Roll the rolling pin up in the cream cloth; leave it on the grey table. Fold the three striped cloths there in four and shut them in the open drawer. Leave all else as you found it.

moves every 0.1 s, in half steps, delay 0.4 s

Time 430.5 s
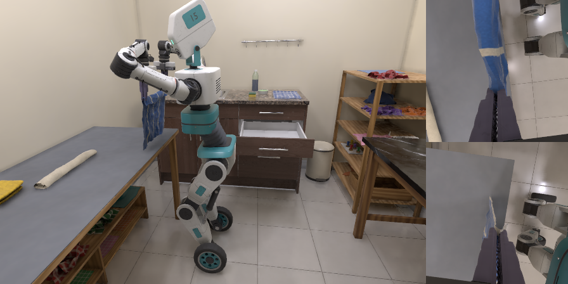C521 R419564665493600501598507484003e459509731 L406564586493600501599507484003e414514512

hold
hold
hold
hold
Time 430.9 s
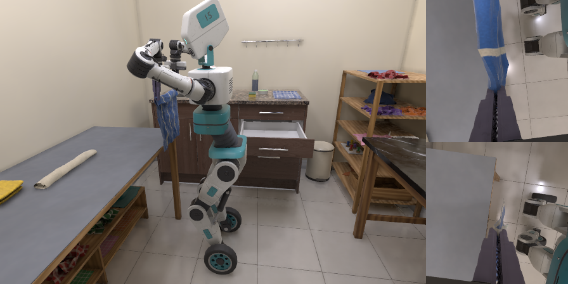C521 R437563662492600501598508484003e473509729 L424563583493600501598508484003e427514509

hold
hold
hold
hold
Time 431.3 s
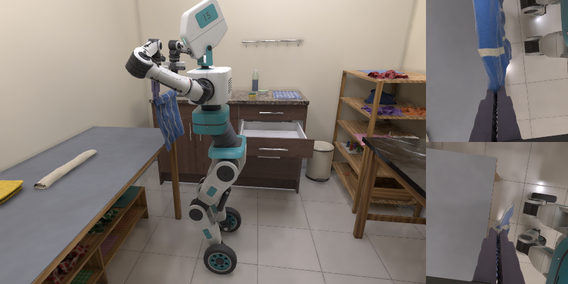C521 R435564663493600501598507484003e472509729 L422564583493600501598507484003e426514509

hold
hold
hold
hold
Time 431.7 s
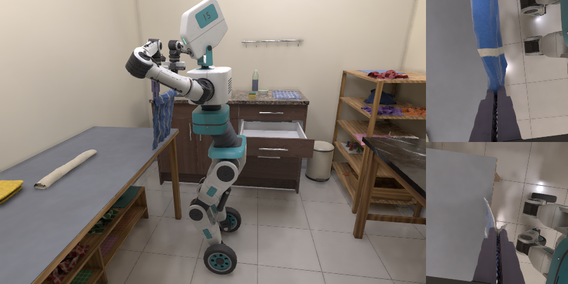C521 R435564663493600501598507484003e472509729 L422564583493600501598507484003e427514509

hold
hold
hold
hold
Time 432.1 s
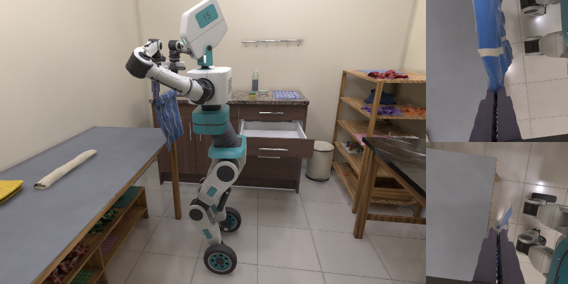C521 R435564663493600501598507484003e472509729 L422564583493600501598507484003e427514509

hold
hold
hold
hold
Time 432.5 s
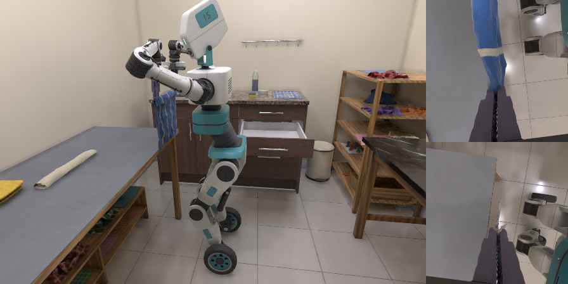C521 R435564663493600501598507484003e472509729 L422564583493600501598507484003e427514509

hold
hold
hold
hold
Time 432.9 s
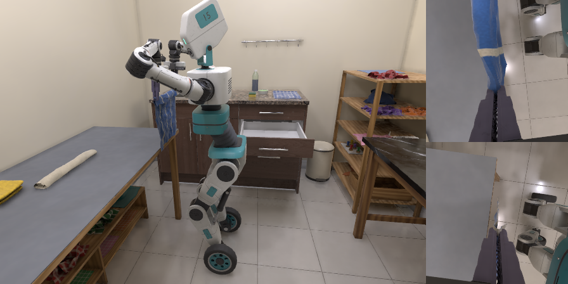C521 R435564663493600501598507484003e472509729 L422564583493600501598507484003e427514509

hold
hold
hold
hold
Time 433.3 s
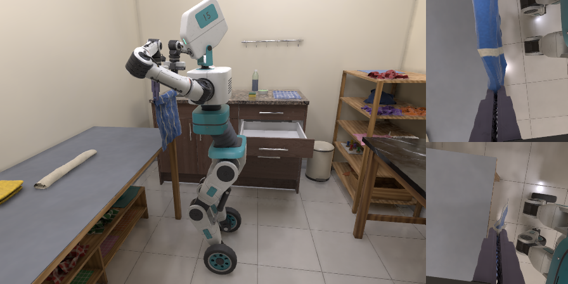C521 R435564663493600501598507484003e472509729 L422564583493600501598507484003e427514509

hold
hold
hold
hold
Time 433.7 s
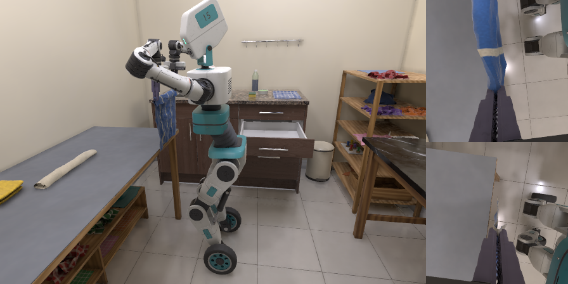C521 R435564663493600501598507484003e472509729 L422564583493600501598507484003e427514509

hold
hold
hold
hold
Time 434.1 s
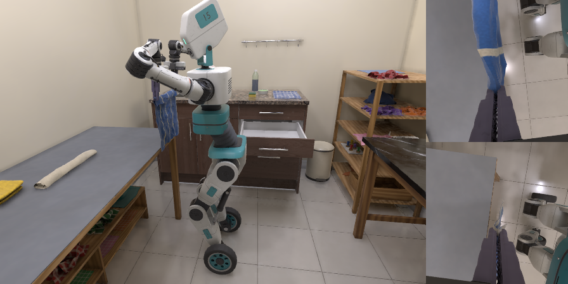C521 R435564663493600501598507484003e472509729 L422564583493600501598507484003e427514509

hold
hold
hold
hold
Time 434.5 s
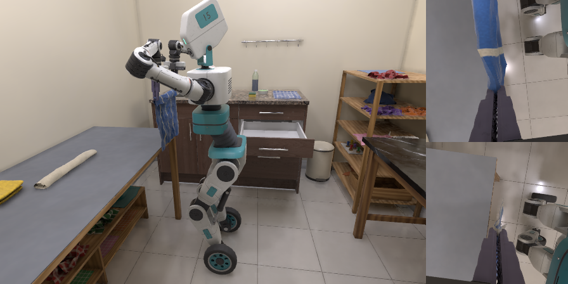C521 R435564663493600501598507484003e472509729 L422564583493600501598507484003e427514509

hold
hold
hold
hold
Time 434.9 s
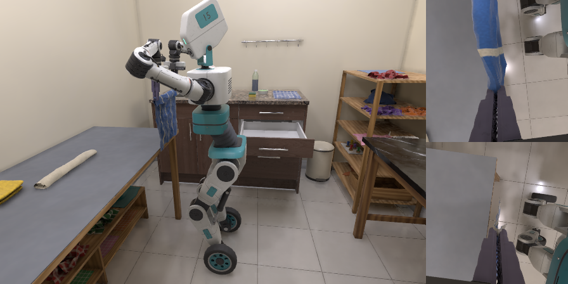C521 R435564663493600501598507484003e472509729 L422564583493600501598507484003e427514509

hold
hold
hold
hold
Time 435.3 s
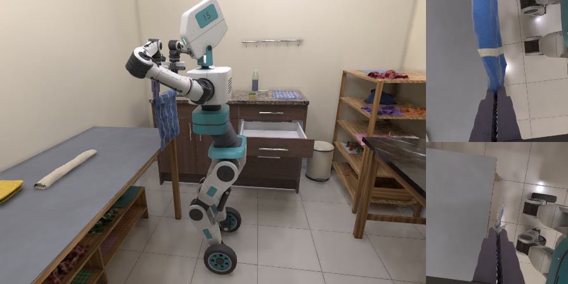C521 R435564663493600501598507484003e472509729 L422564583493600501598507484003e427514509

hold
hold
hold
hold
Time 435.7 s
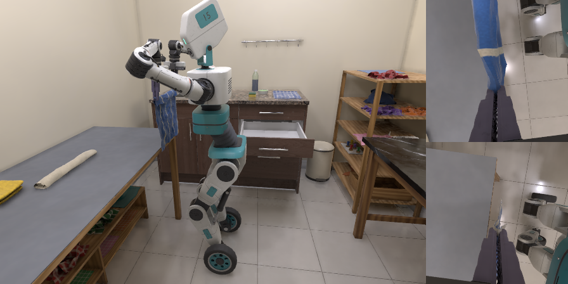C521 R435564663493600501598507484003e472509729 L422564583493600501598507484003e427514509

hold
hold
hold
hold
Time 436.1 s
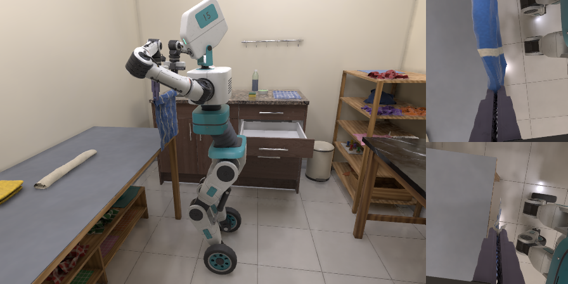C521 R435564663493600501598507484003e472509729 L422564583493600501598507484003e427514509

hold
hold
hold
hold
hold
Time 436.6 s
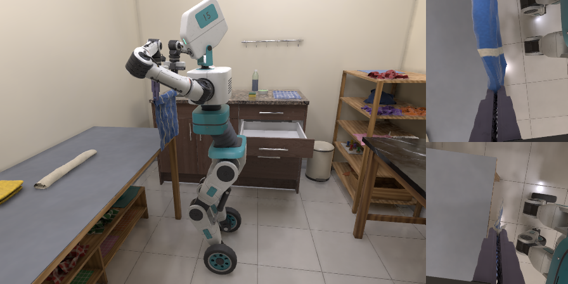C521 R435564663493600501598507484003e472509729 L422564583493600501598507484003e427514509

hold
R500518500 L500518500
R503540500 L503540500
R503556500 L503556500
R503566500 L503566500
R504574501 L504574498
R504580501 L504578498e491530493
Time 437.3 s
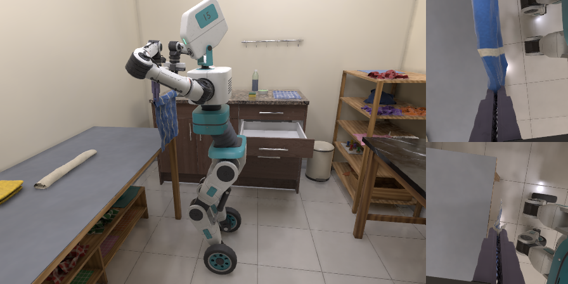C521 R435566663493600501598507484003e472509729 L422566583493600501598507484003e426515509

R503580500 L504580498e491528495
R503580500e493506499 L503580500e490530497
R503576500e500476487 L501576498
R500568500e503454474 L501570498
